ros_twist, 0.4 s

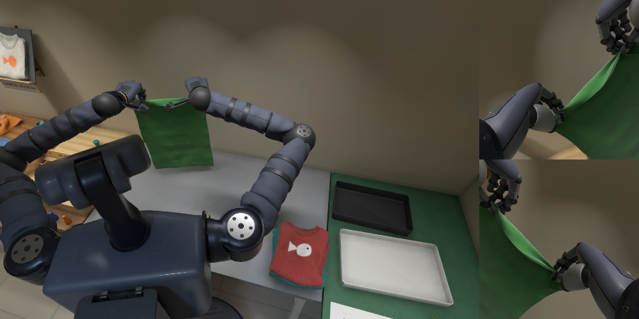R 644 -120 437, 53 -1 -85, 83 21 51, 0, tips 18 44 122, 20 61 127, 4 55 125, -13 50 122, -28 53 109. L 651 79 436, 53 -3 -85, -81 27 -52, 1, tips 17 -44 122, 21 -60 126, 4 -59 126, -13 -52 122, -28 -55 109. Base. Camera -252 -196 1020, 69 -7 -72, -11 -99 -2

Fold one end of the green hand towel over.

right_twist: {linear: {x: 0.020, y: -0.001, z: -0.027}, angular: {x: 0.00, y: 0.00, z: 0.00}}
right_gripper: {position: 0.000}
right_thumb: {thumb_x: 0.000, thumb_y: 0.000, thumb_z: 0.000}
right_index: {index_x: 0.000, index_y: 0.000, index_z: 0.000}
right_middle: {middle_x: 0.000, middle_y: 0.000, middle_z: 0.000}
right_ring: {ring_x: 0.000, ring_y: 0.000, ring_z: 0.000}
right_little: {little_x: 0.000, little_y: 0.000, little_z: 0.000}
left_twist: {linear: {x: 0.021, y: -0.002, z: -0.027}, angular: {x: 0.00, y: 0.00, z: 0.00}}
left_gripper: {position: 0.000}
left_thumb: {thumb_x: 0.000, thumb_y: 0.000, thumb_z: 0.000}
left_index: {index_x: 0.000, index_y: 0.000, index_z: 0.000}
left_middle: {middle_x: 0.000, middle_y: 0.000, middle_z: 0.000}
left_ring: {ring_x: 0.000, ring_y: 0.000, ring_z: 0.000}
left_little: {little_x: 0.000, little_y: 0.000, little_z: 0.000}
cmd_vel: {linear: {x: 0.000, y: 0.000}, angular: {z: 0.000}}
